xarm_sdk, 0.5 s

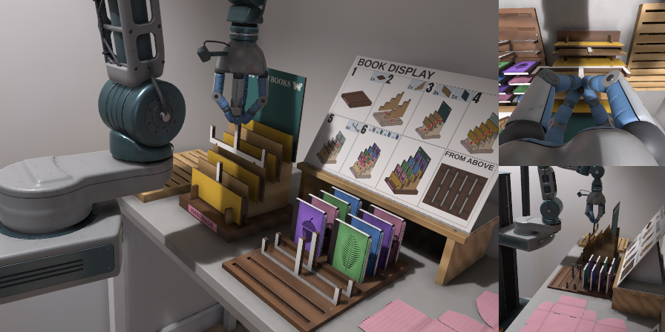R 461 89 255, 1 -1 -100, 60 80 0, 6, tips 0 -13 156, 12 0 156, 0 12 157, -14 0 157. Base. Camera 2 -690 492, 50 79 -36, 86 -51 8
arm.set_servo_cartesian([460.7, 89.4, 255.4, 180.0, 0.5, 143.2])
arm.set_gripper_position(34)
arm.move_thumb(0.0, -13.0, 155.6)
arm.move_index(11.6, 0.0, 156.4)
arm.move_middle(0.0, 12.4, 156.5)
arm.move_ring(-14.0, 0.0, 156.5)
base.move(0.0, 0.0, 0.0)

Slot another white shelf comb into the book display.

arm.set_servo_cartesian([469.6, 111.8, 241.0, 179.6, 0.5, 143.3])
arm.set_gripper_position(0)
arm.move_thumb(0.0, 8.9, 141.0)
arm.move_index(-21.3, 0.0, 131.4)
arm.move_middle(0.0, -21.4, 130.4)
arm.move_ring(20.3, 0.0, 131.0)
